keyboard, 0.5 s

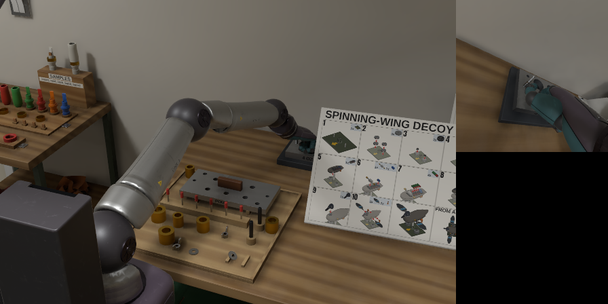R 194 911 1561, 6 100 5, 71 -7 70, 0, tips 51 87 77, 19 93 125, 4 91 126, -10 40 58, -14 32 65. Base. Camera 943, -1 49 87, 100 1 0

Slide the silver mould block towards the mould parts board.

> a7 w3 index -1 1 0 middle -1 3 -1
